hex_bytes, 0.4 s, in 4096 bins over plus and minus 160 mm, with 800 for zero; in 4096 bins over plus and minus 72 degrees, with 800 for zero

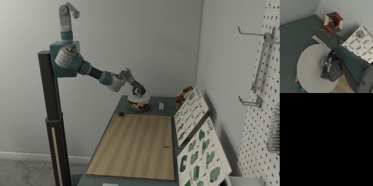R -7 671 1742, 0 100 1, 100 0 -4, 15, tips 17 25 106, 18 68 107, 6 44 69, -10 42 60, -22 40 55. Base. Camera 1648, 0 35 94, 100 0 0

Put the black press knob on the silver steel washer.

8078067B7800800800D5C8008008008008008008008008188017E48347FC80081A800800800
